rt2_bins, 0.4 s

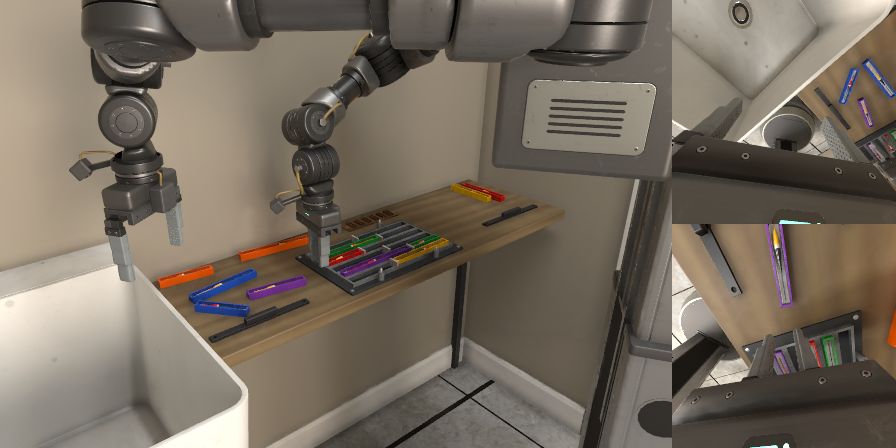R 487 -194 54, -1 0 -100, 77 -64 -1, 27. L 608 177 225, 0 0 -100, 0 -100 0, 110. Base. Camera 99 782 597, 31 -86 -41, -94 -33 -2

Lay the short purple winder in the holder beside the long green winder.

0 179 173 128 128 128 120 183 128 128 128 128 128 128 0 128 128 128
